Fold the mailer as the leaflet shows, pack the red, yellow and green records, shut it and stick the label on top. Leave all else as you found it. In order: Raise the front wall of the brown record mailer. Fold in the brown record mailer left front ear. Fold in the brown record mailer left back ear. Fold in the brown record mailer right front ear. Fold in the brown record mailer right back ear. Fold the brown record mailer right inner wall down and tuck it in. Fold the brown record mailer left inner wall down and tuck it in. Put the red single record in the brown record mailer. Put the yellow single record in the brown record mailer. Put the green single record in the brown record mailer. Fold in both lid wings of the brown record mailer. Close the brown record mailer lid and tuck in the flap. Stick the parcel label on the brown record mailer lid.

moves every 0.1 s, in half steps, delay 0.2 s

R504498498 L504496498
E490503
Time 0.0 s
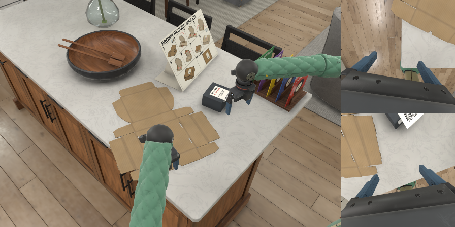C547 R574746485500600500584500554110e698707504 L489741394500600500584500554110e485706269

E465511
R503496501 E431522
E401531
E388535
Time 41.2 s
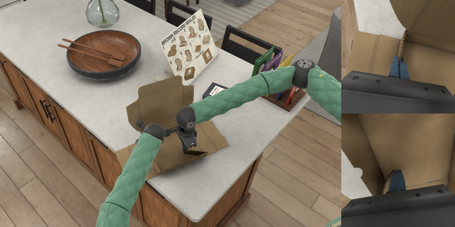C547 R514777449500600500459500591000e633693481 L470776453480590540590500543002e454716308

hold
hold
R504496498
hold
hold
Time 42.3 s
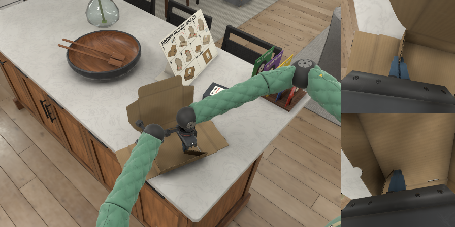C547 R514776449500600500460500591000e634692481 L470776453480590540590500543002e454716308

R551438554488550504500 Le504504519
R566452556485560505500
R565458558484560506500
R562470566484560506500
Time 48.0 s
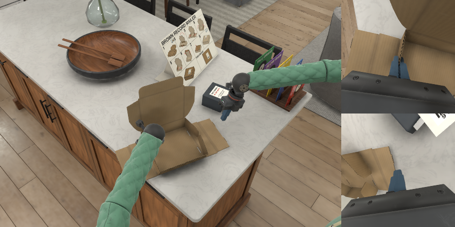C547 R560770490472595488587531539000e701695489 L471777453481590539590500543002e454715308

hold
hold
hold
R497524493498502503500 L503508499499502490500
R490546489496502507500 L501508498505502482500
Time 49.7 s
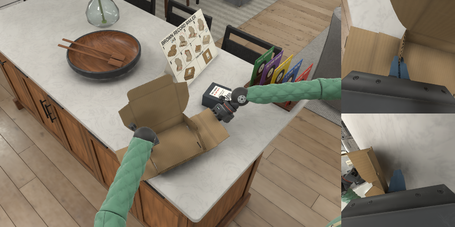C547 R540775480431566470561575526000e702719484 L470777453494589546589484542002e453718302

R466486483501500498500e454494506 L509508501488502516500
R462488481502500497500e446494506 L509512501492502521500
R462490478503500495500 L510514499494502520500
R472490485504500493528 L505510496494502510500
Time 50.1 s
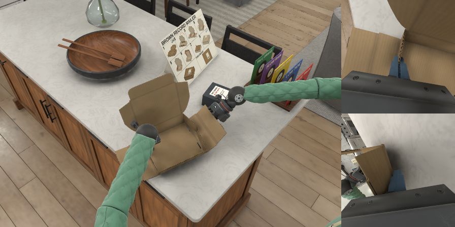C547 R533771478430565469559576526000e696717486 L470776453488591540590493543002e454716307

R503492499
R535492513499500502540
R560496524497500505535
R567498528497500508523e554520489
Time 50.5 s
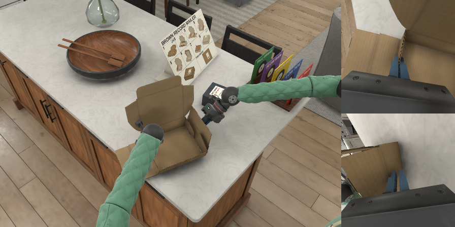C547 R530771476433568471562573527030e695715486 L471777453482590541590498543002e454716308

R556496524497500508500e546512491 L505508496
R535490515497500508500e526514493
R504490498497500505500
R480492487498500503500
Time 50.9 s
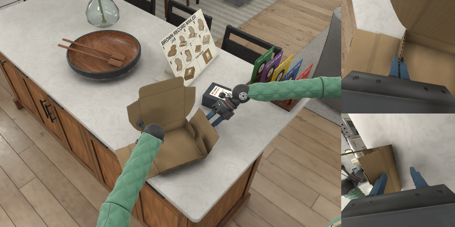C547 R542770481429564469558577526062e706717484 L471777453481590540590500543002e454716308

R461488480498500503500
R453488477498500503500
R451488476
R451490476502500497496e438494508
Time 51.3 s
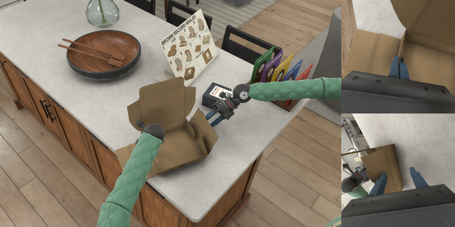C547 R537768479427561468556579524062e702719484 L471777453481590540590500543002e454716308

R454492475506500490500
R454492475508500484490
R456496477510500480500
R456502477511500476500
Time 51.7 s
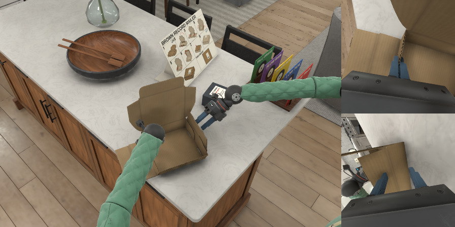C547 R528767475430564469559577526052e690714487 L471777453481590540590500543002e454716308

R466504483513500473500
R479506489514500466500e414448505
R490508494515500465500
R494506494515500465503
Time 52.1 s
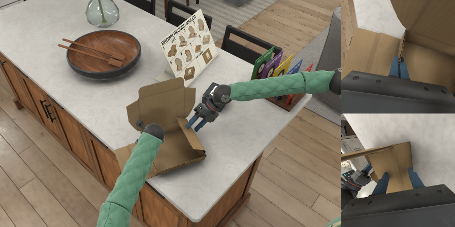C547 R520767472442578475571563531052e676705489 L471777453480590539590501544002e454716308

R498508496516500463500
R498508496516500463500
R499510497516500463500
R502512497515498465500e415466484
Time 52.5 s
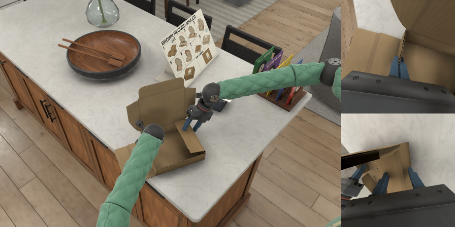C547 R519768471463592484584540536055e662695488 L470777453480590540590500543002e454716308

R503512499515500469500
R503512499513500473495
R506516502510500478500
R507514500508500484500
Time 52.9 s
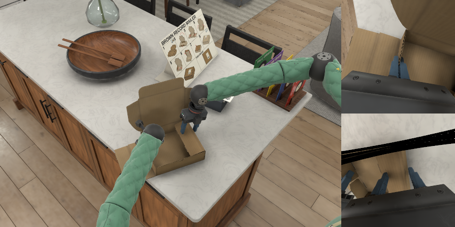C547 R518771471485599494591516539055e648687486 L470777453481590540590500543002e454716308

R507512500505500489500
hold
hold
hold
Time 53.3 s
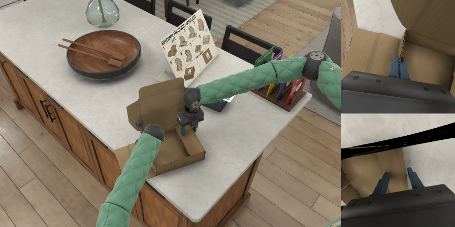C547 R518773471496600498592505540050e644686484 L470777453481590540590500543002e454716308

hold
hold
R507510500502500497494
R509516501503500495484
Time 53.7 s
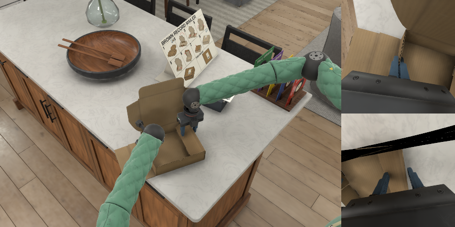C547 R518773471496600498592505540050e643686484 L470777453480590540590500543002e454716308

R512522503504500490500
R511526502503498492487
R514532504503498492500
R512538503500498496490
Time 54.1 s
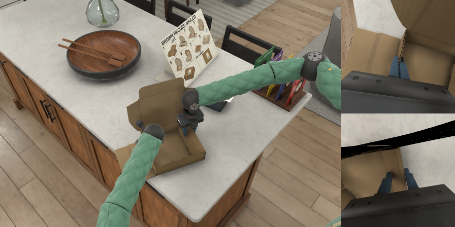C547 R520775472501600501592499540024e642686484 L470777453480590540590500544002e454716308

R512532503500500496475
R512532503
hold
R511532502502498497500
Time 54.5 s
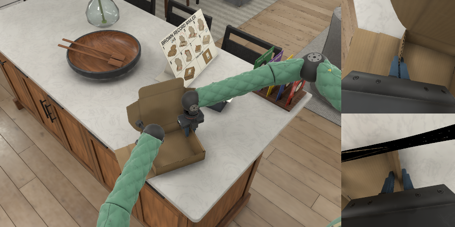C547 R520776472501600500592499539021e642687484 L470777453480590540590500543002e454716308

R512532503498498503500e504524500
R512530503494498513500e522528507 Le504502517
R512530503493498519500
R511530502492498516500
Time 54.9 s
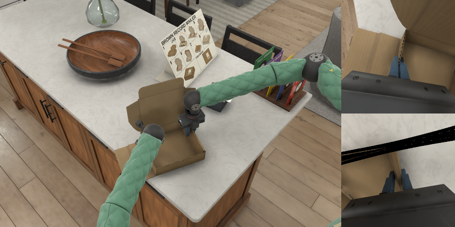C547 R521776472494600498592506539015e646688485 L470777453480590540590500544002e454716309

R511528502499498502500
R511528502505498489500
R511528502506498483500
R511528502507496481500
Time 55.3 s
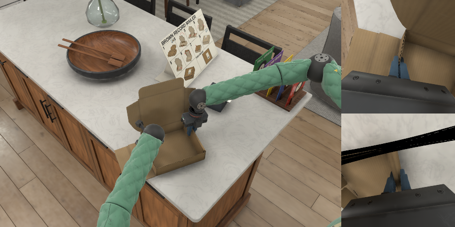C547 R521776472491600497592509539013e648689486 L470777453481590540590500543002e454716308

R512526503
hold
hold
hold
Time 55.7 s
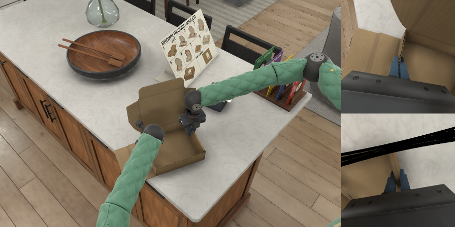C547 R522776473499600500592501539009e645688485 L471777453480590540590500543002e454716309

hold
R509532501500498500497
R509536501
R509542501
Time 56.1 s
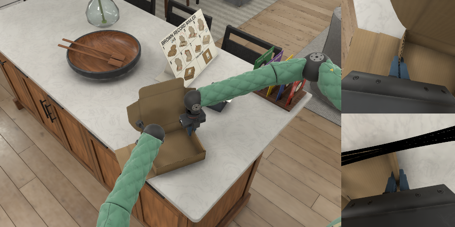C547 R522776473500600500592500539009e644687484 L471777453481590540590500543002e454715309

R509546501500496500508
R509546501
hold
hold
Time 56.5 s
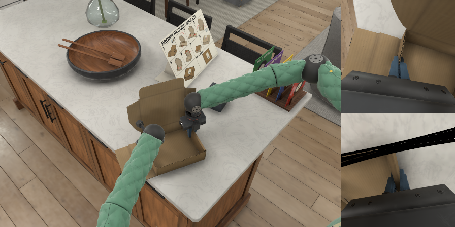C547 R522781473500600500592500540010e644690484 L471777453481590540590500543002e454716308

hold
hold
hold
R507506500500498500490e486506496 L504506500497500498532
R507500500 L511506502
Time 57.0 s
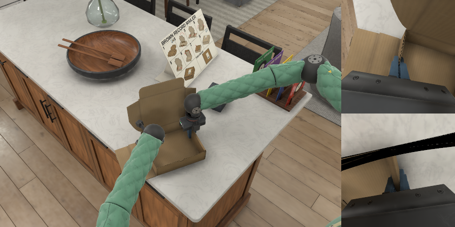C547 R522781473500600500592500540010e644690484 L471777453481590540590500543002e454715308

L536500511494504498500
L563494524492508497500
L573488537497506498500e516506565
R506500499500500500500 L570494547501502498500e520510569
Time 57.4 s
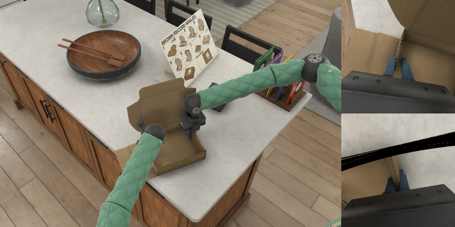C547 R522781473500600500592500540009e644689485 L475778455482591538591501541034e455716313

L557500560506500502500e524514574
L537502564507500504500e526520571
L521502544505500503500e520518551
hold
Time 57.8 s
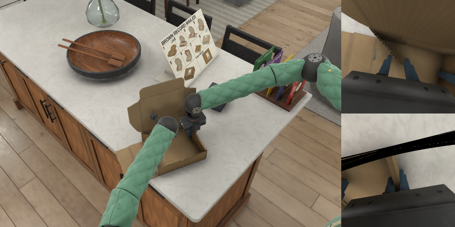C547 R523781473500600500592500540009e644688484 L487777465482590540592500540034e458718325

hold
L501496498
hold
L505496496
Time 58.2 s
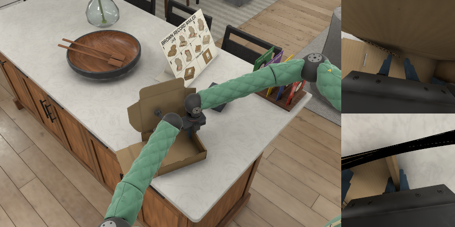C547 R523781473500600500592500540009e644688484 L489777469482589541592501540034e459718326

L509494470
L514486445
L515458436
L509432444499500497466e485474467
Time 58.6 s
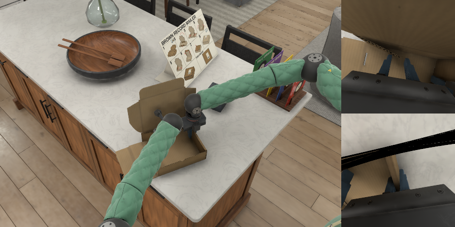C547 R523781473500600500592500540009e644688484 L489777465481589541592501540034e458718321

L484424459495502490500e485462471
L455430467487502483500
L426458467485504479500
L413484466486504477500
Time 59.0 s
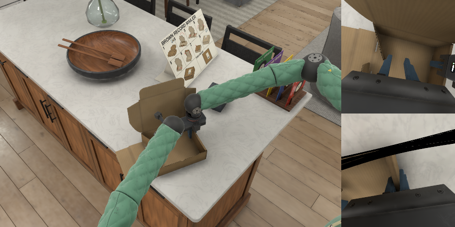C547 R523781473500600500592500540009e644688484 L488764455486591539592497539013e454710313

L405500463486502477500
L408504463485502479500
L409504461487504480500e498498492
L407502460487504480500e498494499
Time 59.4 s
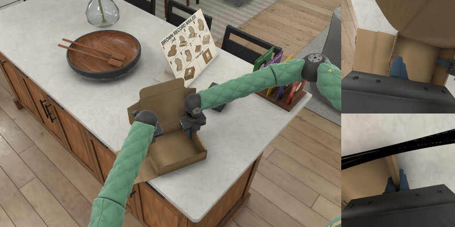C547 R523781473500600500592500540009e644688484 L469762448502596530591486538000e452709305

L408500463487502480500
L409504464487502480500
L410510462487504480500
L415518462487504480500
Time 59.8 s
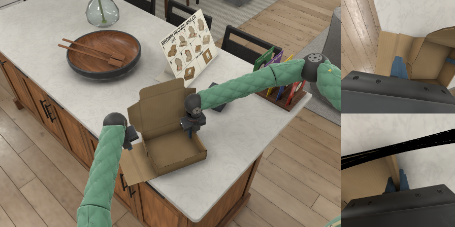C547 R523781473499600500592500540009e644688485 L449763440517597520589476538000e451708302

L442528475491502487500
L476530489
L495520497
hold
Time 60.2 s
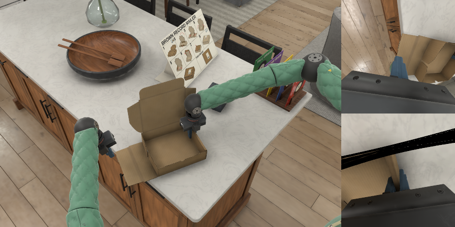C547 R523781473500600500592500540009e645688485 L434768434529595512587468538000e452710304

hold
hold
hold
hold
L506496499
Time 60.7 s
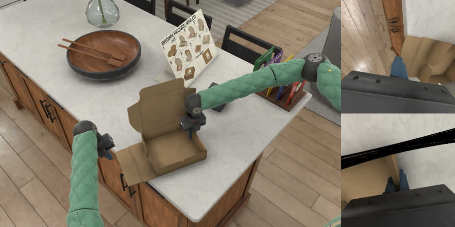C547 R523781473499600501592500540009e644688485 L434770434528595512587469538000e452711304

hold
hold
hold
R504498500496500507500 L513520501502502497500e506512525
R504498500491500513500 L522544502503502492500
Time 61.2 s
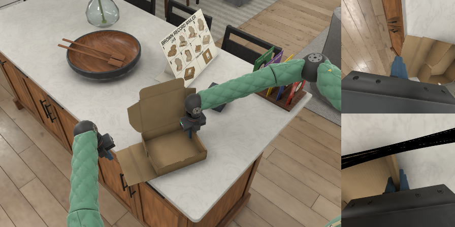C547 R523781473499600501592500540009e644688485 L434770434528595512587469538000e452711304

R504498500490500520500 L527544506504502490500
R504498500490500520500 L528524508506500487500
R506498499493500515500 L538510515510500478500
R504498498495502508500 L549506519514500471500
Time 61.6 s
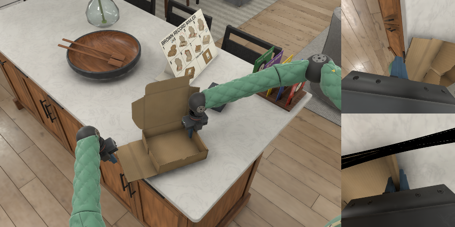C547 R523781473488599495591513540009e652692486 L438778435535593515585462536000e453715304

L557500522517500466500
L554496520516500463500
L549488520516500463500
L545480519515500465500e516536527
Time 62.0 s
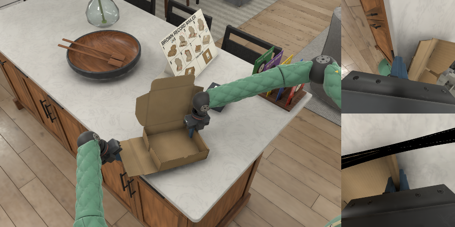C547 R523781473484599494590517539009e654693487 L449779439556580524573440531000e455723304

R503500499 L541468517513500473500
R503500499500500496500 L540460516508500484500
R503500499505500489500 L536464514
R501500498506500483500 L536478514
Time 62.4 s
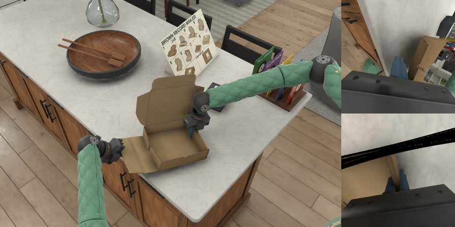C547 R523781473484599494590517539009e654693487 L457773443570565530560424525000e457727305

R501500498507500481500 L536488514499500502500
R501500498507500481500 L540490516498500503500
R501500498504500486500 L537490516496500507500
R501500498504500490500 L530490512497500508528
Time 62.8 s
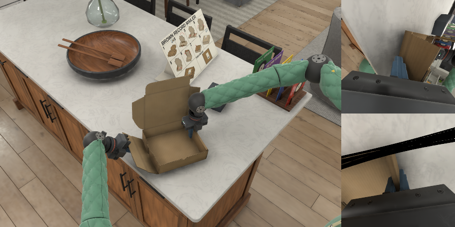C547 R523781473496600499592504540009e647690485 L464771446570565530560424526000e457727306

R504500498 L501492498e500494522
L469492482501500498540
L446494473502500494531
L440500471503500492521
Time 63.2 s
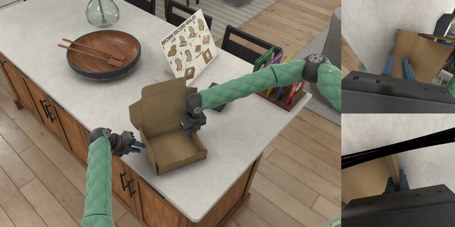C547 R523781473499600500592501540009e645689485 L463770446568568529562426527041e456725305

L448494477504500493500
L471490486503500495500
L501486498503500495500
L525488509
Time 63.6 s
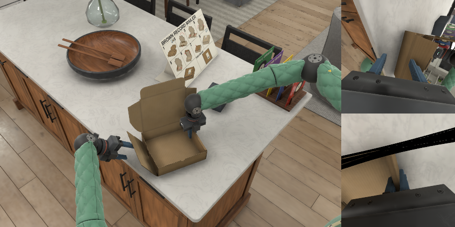C547 R523781473500600501592500539009e645689485 L453769441571564530558423525062e456726304

L541488517500500496500e506506528
L548488518500500496500
L551488521501500498500
L553488522500500504496
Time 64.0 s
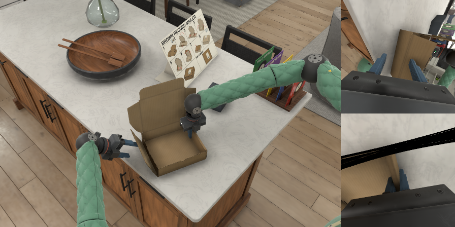C547 R523781473500600501592500540009e645689485 L459767444573561531556421524062e456727305

R503500499498500499500 L553490522496500510500
L551494521493500515494
L548498518492500521500
L546502517489500524500e500476538
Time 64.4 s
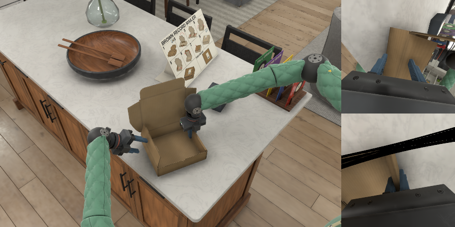C547 R523781473500600501592500540009e645689485 L469766448569566530560425526051e456726307

L536504514487502527500e500472540
L523506508486502534500
L514506504485500535500
L511506502485500535504
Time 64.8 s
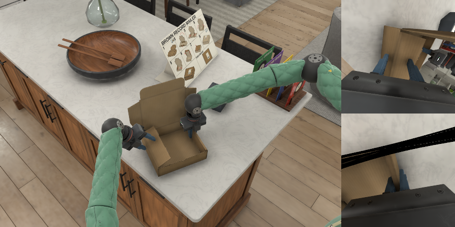C547 R523781473500600501592500540009e645689485 L475767451555580524574440531051e455720311

L509508501485500535500
L509508501484500537500
L507510500484500537500
L503510499485500535500
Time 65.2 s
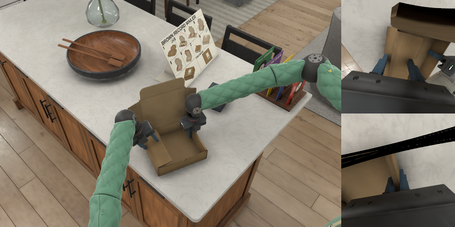C547 R523781473500600501592500540009e645689485 L477768451533593515586464537055e455713316

L501510498485500531500e508476548
L503510499487500527495
L501512498490500522500
L499514497492500516500
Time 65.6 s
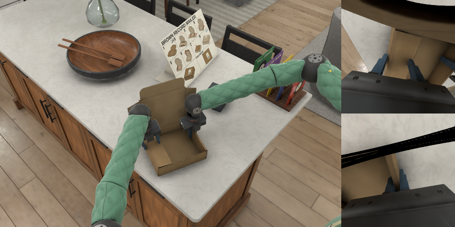C547 R523781473500600501592500540009e644689484 L477771451512599505591487539055e455708322

L499508497495500511500
hold
hold
hold
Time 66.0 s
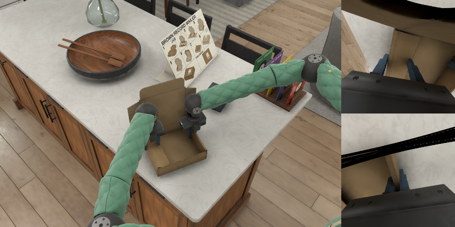C547 R523781473500600501592500540009e644689484 L477773451504600502592496539051e456707325

hold
L501508498499500502493
L499514497497500505483
L499522497496500507500
L499528497496502507490
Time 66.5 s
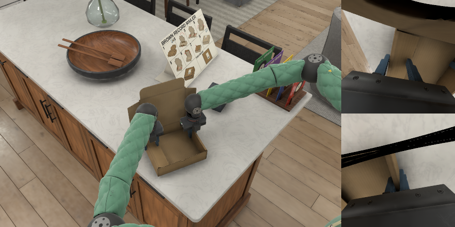C547 R523781473500600501592500540009e644689485 L475773451501600501592498540036e456706325

L498536496497502505490
L500538496498500503490
L500530496498500503473
hold
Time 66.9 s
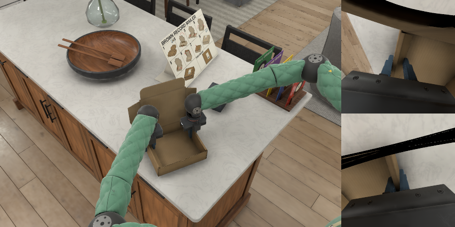C547 R523781473500600501592499540009e644689484 L474777450497600499592503539024e456707326

L502526497
L502526497499500502500
L502526497502500494500
L502524497504500486500
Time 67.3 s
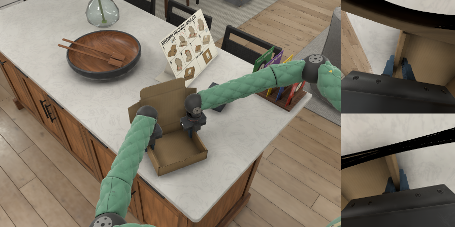C547 R523781473500600501592500540009e644690484 L473777450499600500592501539020e456708325

L500524496507500481500
L504524498506500483500
L504522498500500496500
R499500497 L504522498495500511500
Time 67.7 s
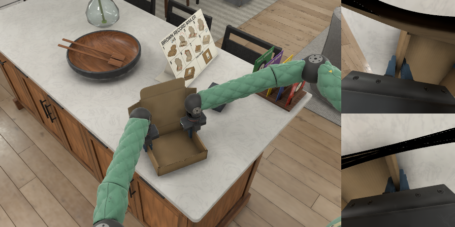C547 R523781473500600501592499540009e644690484 L473776450511599505591488539013e456711321

L504522498492500516500e508496529
L502522497492500516500
hold
L500520496497500505500
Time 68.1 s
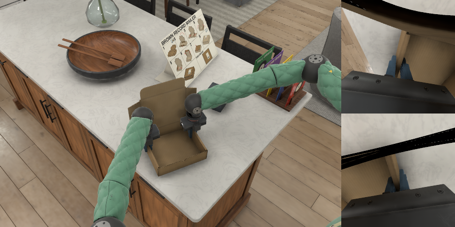C547 R523781473500600501592500540009e644690484 L473777450502600501592498540012e456708324

hold
hold
L505526496498502499497
L505532496
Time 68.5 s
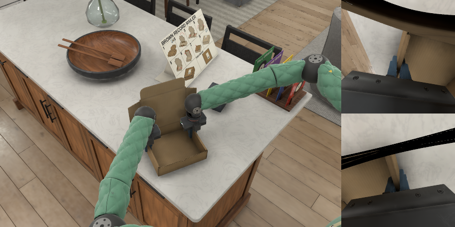C547 R523781473500600501592499540009e644690484 L472777450499600500592501540008e456707324

L504536498
L505540496498500499508
L505540496
L504524498
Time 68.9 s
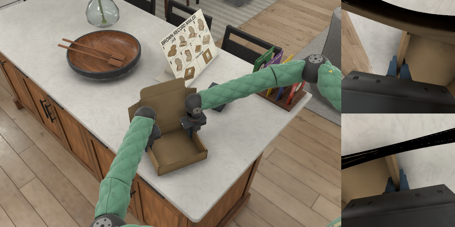C547 R523781473500600501592499540009e644690484 L472779450499600500592501539010e456709325

hold
hold
hold
R505496489499500502517 L507500497500502500516
